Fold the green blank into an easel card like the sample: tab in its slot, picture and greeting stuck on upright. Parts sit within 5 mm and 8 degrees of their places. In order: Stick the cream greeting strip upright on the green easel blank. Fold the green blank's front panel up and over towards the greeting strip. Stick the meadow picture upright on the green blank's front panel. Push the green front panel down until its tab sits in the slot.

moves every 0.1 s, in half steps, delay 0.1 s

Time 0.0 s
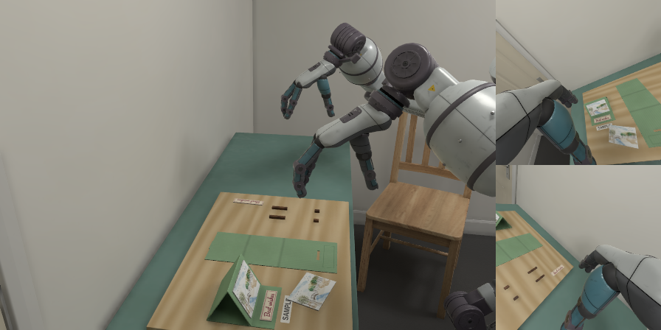C523 R546601596500600499400500494119t521486652i530630654m506630655e629606679 L541593449500600500600500507119t522514652i530370654m506370654e629592368

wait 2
R498504496497500499500
R496508493494502496500
R492512488490502494500
R486514482484504490500
R484518477480506488500e491506496
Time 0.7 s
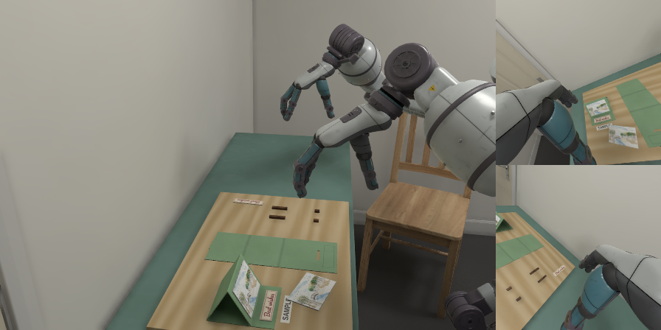C523 R546602595502600496400502495119t521486652i530630654m506630655e629606678 L541593449500600500600500507119t522514652i530370654m506370654e629592368

R481524472477508485500e491506496
R479526468471508483500e490510494
R476528463468510481500e487514491
R473532460463514476500e487514491
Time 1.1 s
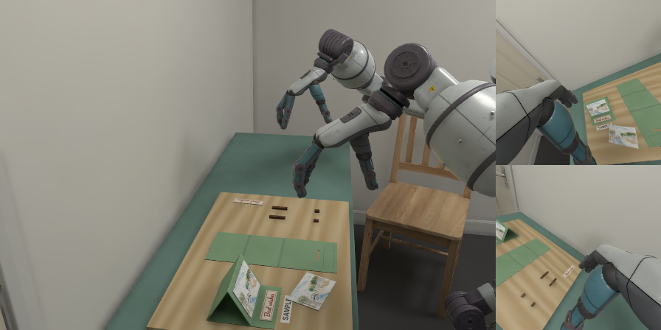C523 R542607588511597480401511498119t521486652i530630654m506630655e626608677 L541593449500600500600500507119t522514652i530370654m506370654e629592368

R470534455459518472500e487516491
R465532453455520469500e487520491
R461530450451522466500e482522487
R459530447450524463500e486522489
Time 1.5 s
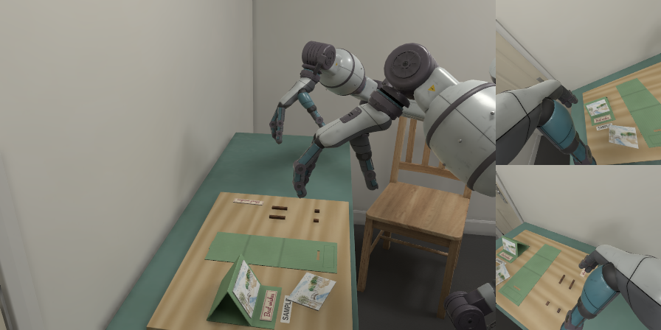C523 R537612578525584453405530503119t521486652i530630654m506630655e623611675 L541593449500600500600500507119t522514652i530370654m506370654e629592368

R458524443446526465500e488524490
R458514445446524469500e491526491
R464498447449522479500e497526495
R472486449452518489500e504522500
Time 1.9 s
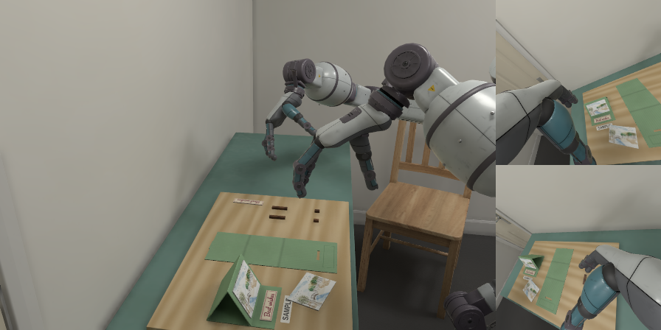C523 R529616566532554423416554503119t521486652i530630654m506630655e620616672 L541594449500600500600500507119t522514652i530370654m506370654e629592368

R480476452454514494500e509516504
R483470457454514499500e513512507
R481462463454516499500e512512505
R479460468453516499500e512514505
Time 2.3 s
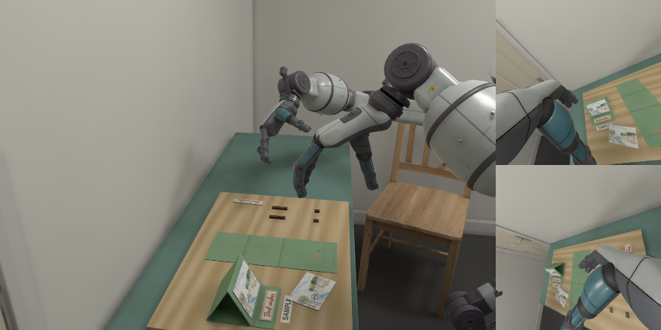C523 R523610556526525407419559493119t521486652i530630654m506630655e620619672 L541593449500600500600500507119t522514652i530370654m506370654e629592368

R477460476452518498500e512514505
R471460488451522496500e515514508
R467460497450524494500e514514506
R465464507452526493500e514516506
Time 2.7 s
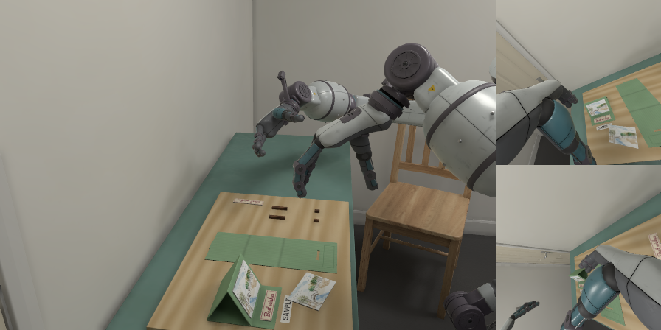C523 R518601550514493401419557484119t521486652i530630654m506630655e622622673 L541593449500600500600500507119t522514652i530370654m506370654e629592368

R462466517451530491500e514516506
R459474530450532490500e514514506
R457480542451534487500
R455490552452536484500
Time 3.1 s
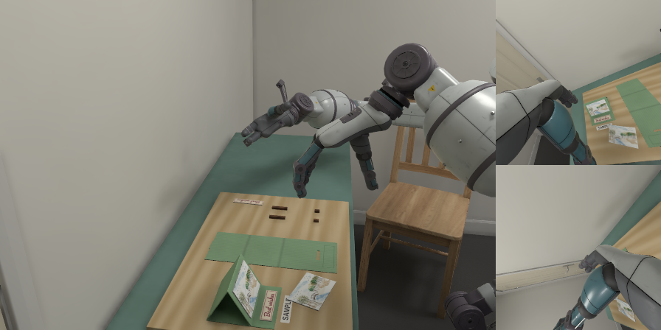C523 R509593554495460408419555481119t521486652i530630654m506630655e624625674 L541594449500600500600500507119t522514652i530370654m506370654e629592368

R457496560453538483500
R459504566453538483500
R460510572451540478500e511512503
R451524581441540467500e504516498
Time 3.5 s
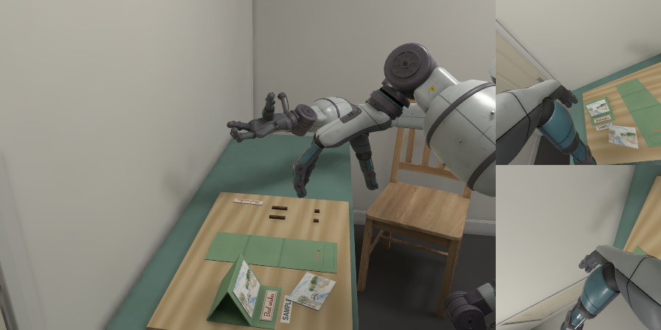C523 R499591567468436430421559482119t521486652i530630654m506630655e627627675 L541593449500600500600500507119t522514652i530370654m506370654e629592368

R442540588429536453500
R438554585419532447500
R441572577417530443500
R447588568419528443500
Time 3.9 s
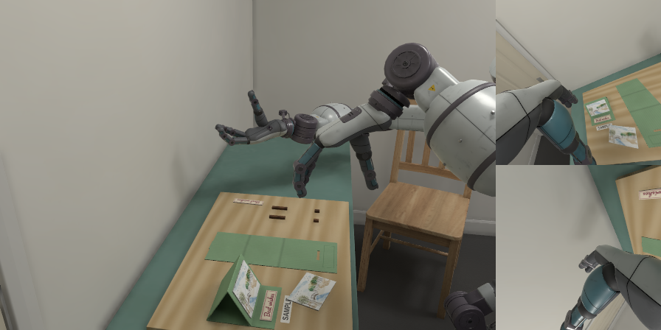C523 R486598586436428474434569471119t521486652i530630654m506630655e627630674 L541593449500600500600500507119t522514652i530370654m506370654e629592368

R458600559422530443500e477506485
R473610548424530444500e476504483
R487618536428532442500e476504483
R498620526432532442500e474506480
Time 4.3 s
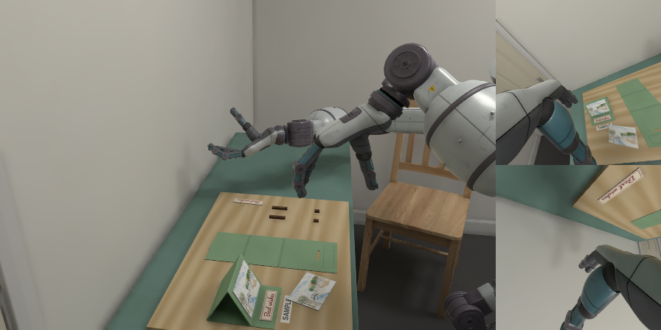C523 R477619600413457522452567443119t521486652i530630654m506630655e623632671 L541594449500600500600500507119t522514652i530370654m506370654e629592368

R503614519438534444500e474506480
R505594515446532447500
R502574513452530450500
R501552506456528453500
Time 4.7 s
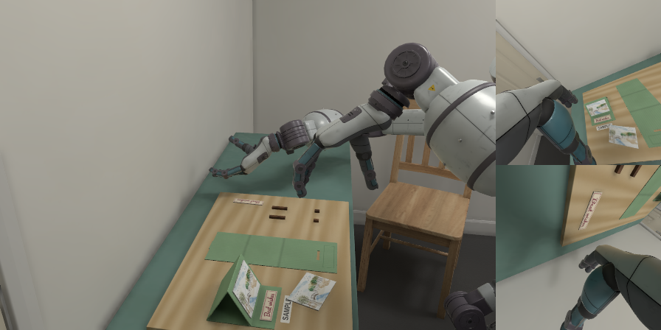C523 R477644606414507551461555426119t521486652i530630654m506630655e618634667 L541593449500600500600500507119t522514652i530370654m506370654e629592368

R498538501459526456500
R501526493461520459500
R505520484462516461500
R511514478464514460500
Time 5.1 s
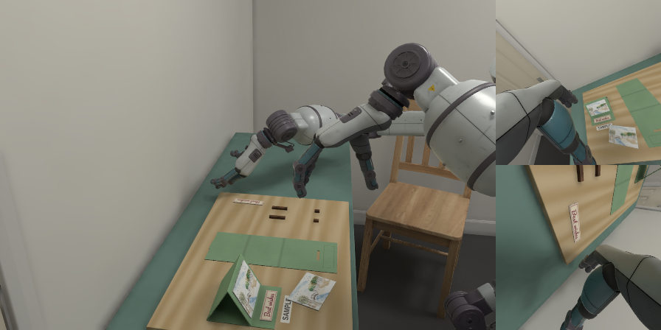C523 R478655606431546556463544418119t521486652i530630654m506630655e611633662 L541593449500600500600500507119t522514652i530370654m506370654e629592368

R514506470467512461500
R517500467468510463500
R518496464468506464500
R519494463469504466500
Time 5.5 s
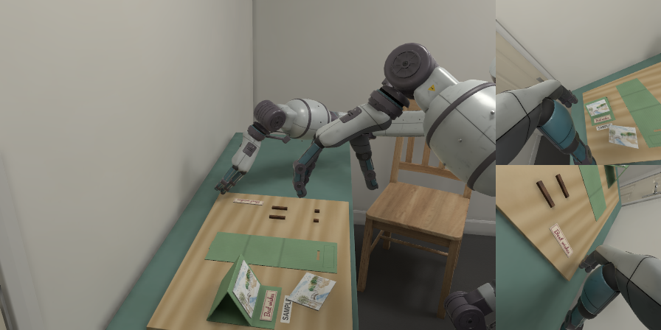C523 R481658600452575546466533412119t521486652i530630654m506630655e605633656 L541593449500600500600500507119t522514652i530370654m506370654e629592368

R521488462470502468500
R522488464473502469500
R519486468475500472500
R519488470476500474500
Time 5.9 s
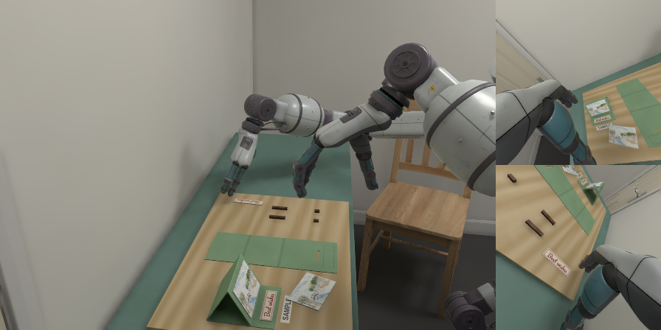C523 R487656592471591530471521407119t521486652i530630654m506630655e600632651 L541593449500600500600500507119t522514652i530370654m506370654e629592368

R517486471477500478500
R514486475480500479500
R514486479481498480500
R513488482483498484500
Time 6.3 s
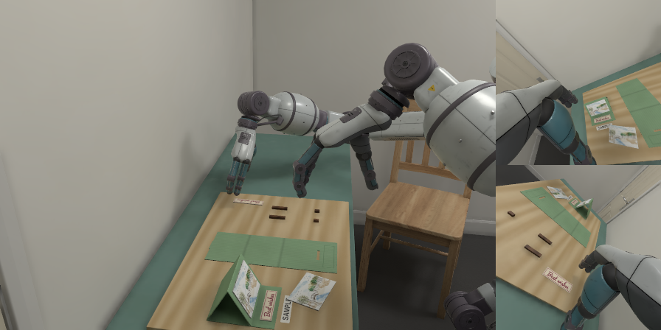C523 R491654586486598515474511404119t521486652i530630654m506630655e597633647 L541593449500600500600500507119t522514652i530370654m506370654e629592368

R511490486486498487500
R508492489487498488500
R506492490490498489500e493494495
R504494491492500493500
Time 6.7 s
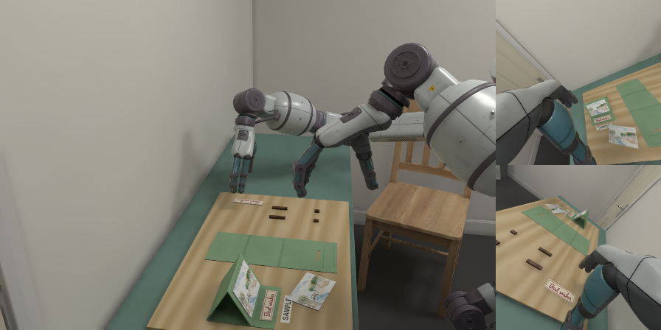C523 R494652582496600504476503403119t521486652i530630654m506630655e595633645 L541593449500600500600500507119t522514652i530370654m506370654e629592368

R504494494495500496500
hold
hold
hold
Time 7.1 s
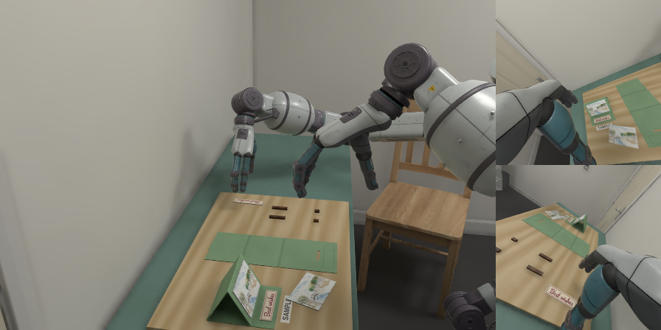C523 R494651580500600500476500403119t521486652i530630654m506630655e594633644 L541593449500600500600500507119t522514652i530370654m506370654e629592368

Rm500499500
Ri498500500m500485501
Ri495500500m500447484
Ri493500499m502431455
Ri494500499m503449447
Rm502480462
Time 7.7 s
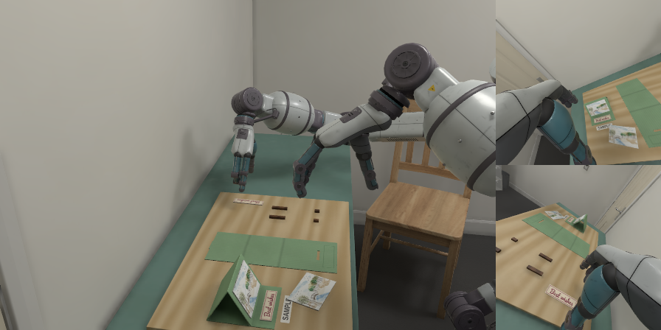C523 R494651580500600500476500403095t521486652i525629653m506574635e594633644 L541593449500600500600500507119t522514652i530370654m506370654e629592368

hold
Rm500498492
Rm500500495
hold
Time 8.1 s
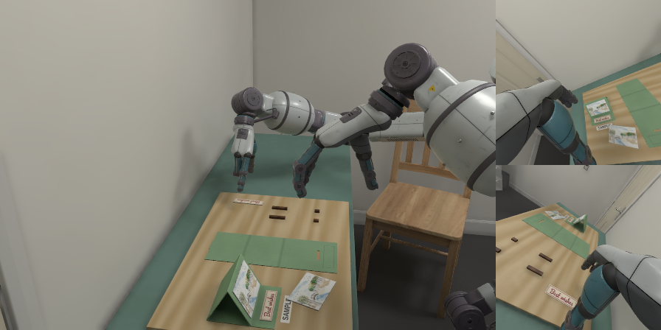C523 R494651580500600500476500403085t522486652i522629653m508554596e594633644 L541593449500600500600500507119t522514652i530370654m506370654e629592368

Lt503499501i500498499
Lt533478503i501492497m500492499
Lt566442491i504473486m500476495
Lt568409467i506465477m500455483
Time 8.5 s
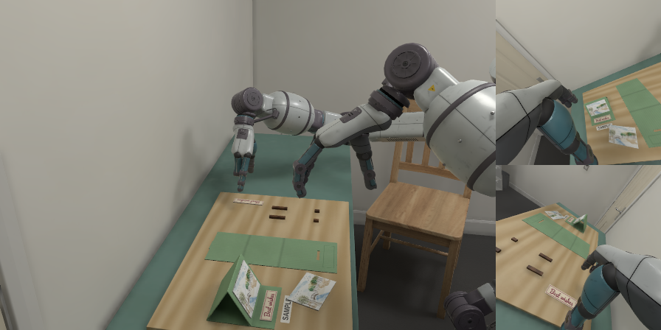C523 R494651580500600500476500403085t521486652i522629653m508555593e594633644 L541593449500600500600500507119t532508654i530367652m506368654e629592368

Lt529395445i506467474m501459480
Lt487417451i504481482m501471480
Lt474454472m500486487
Lt488486491i501495495m500493493
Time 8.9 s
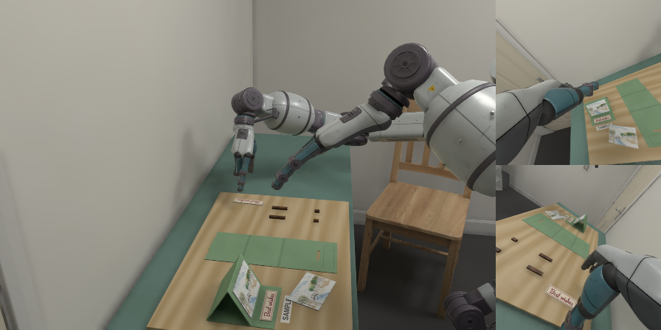C523 R494651580500600500476500403085t521486652i522629653m508555593e594633644 L541593449500600500600500507047t594392603i537331629m506318633e629592368

Lt492500504i501500500m500517514
Lt490511515i502516513m500585528
Lt480519519i503527520m501629488
Lt473521516i502529518m501605438
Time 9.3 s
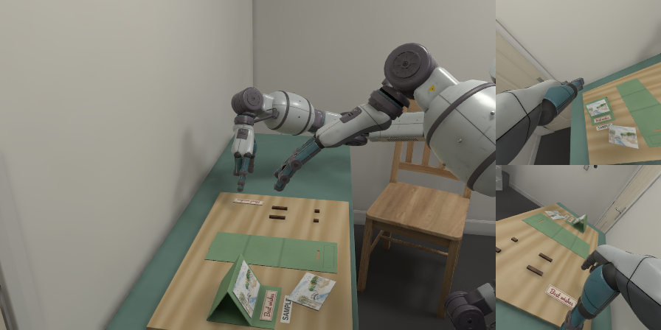C523 R494651580500600500476500403085t521486652i522629653m508555593e594633644 L541593449500600500600500507021t574380602i538333631m506345650e629592368

Lt477514508i501519510m501548434
Lt488509503
Lt495503499i500503501m500501491
Lt499503501m500499493
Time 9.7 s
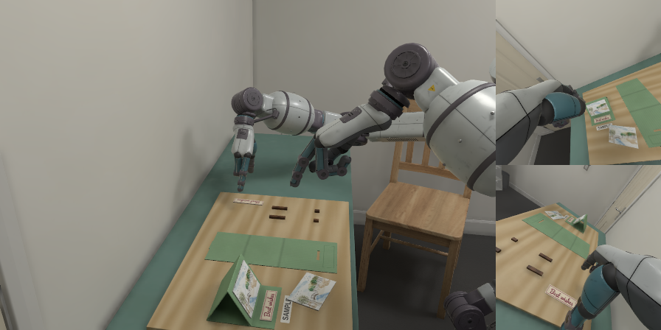C523 R494651580500600500476500403085t521486652i522629653m508555593e594633644 L541593449500600500600500507000t546401617i540362649m507451588e629592368

Lt500502500i500501500m500499494
R500510500t500503501i500490502
R500536500t500506501i500487502 Lt499501500
R500558500t500509501i500486501
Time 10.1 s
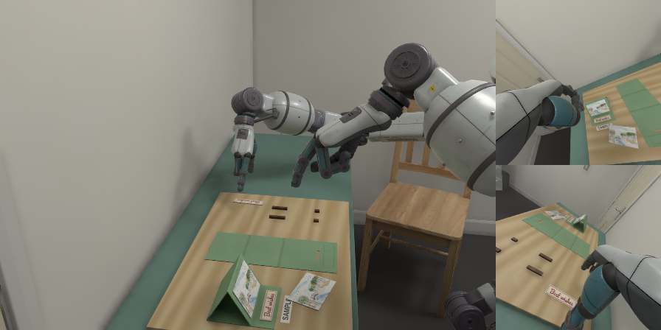C523 R494651580500600500476500403083t522487652i522626653m508555593e594633644 L541593449500600500600500507000t545404617i540364650m507450580e629592368

R498562501t500510500i500489500
R498548501t500510500i500490500
R500524500t500510500i500490497
R502508499t500510500i501489491
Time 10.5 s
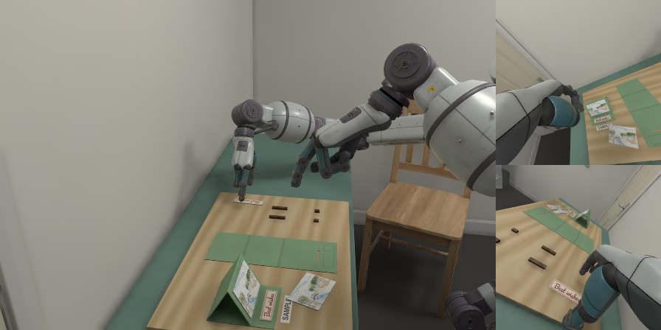C523 R494662581500600500476500403062t522499653i522609654m508555593e596638644 L541594449500600500600500507000t544404617i540364650m507450580e629592368

R500498500500500500500t500510499i502490486
Rt500510495i502491485
R500500500t501511487i502492490
Rt502511482i501497496
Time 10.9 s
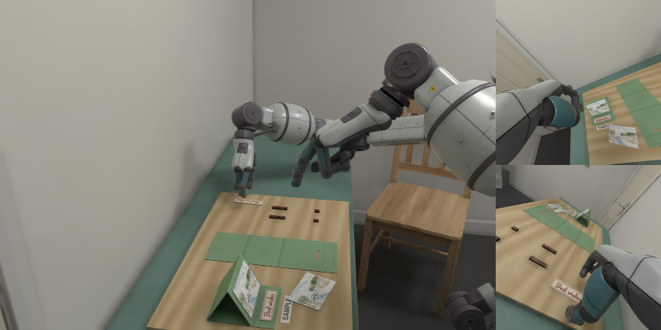C523 R494663581500600500476500403041t522513652i524594639m508555593e596638644 L541593449500600500600500507000t544404617i540364650m507450580e629592368

Rt501508486i500497499
Ri500498500
Rt500503498
hold
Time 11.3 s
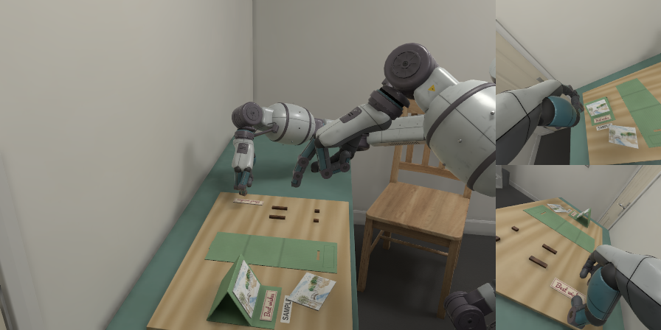C523 R494663580500600500476500403026t524525634i525589635m508555593e596638644 L541593449500600500600500507000t544404617i540364650m507450580e629592368

Rt500502500
hold
R498516501498500501500t501502499i501497499m500500499
R496538502494502501500t501502500i500499500m501500500
R496546502
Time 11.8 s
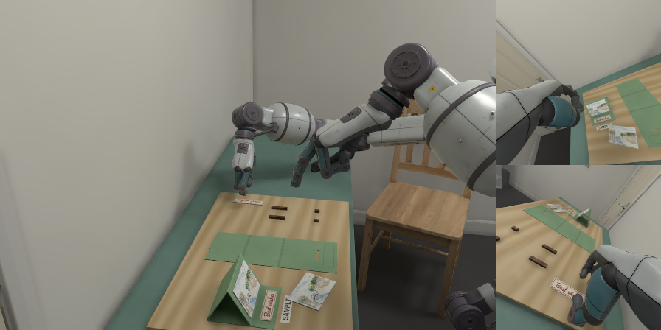C523 R494664580500600500476500403023t524527633i525587635m508555593e597639645 L541593449500600500600500507000t544404617i540364650m507450580e629592368

R496538502496502500500i500501500
R497524499i500501500
R502520499m499500500
R501516497
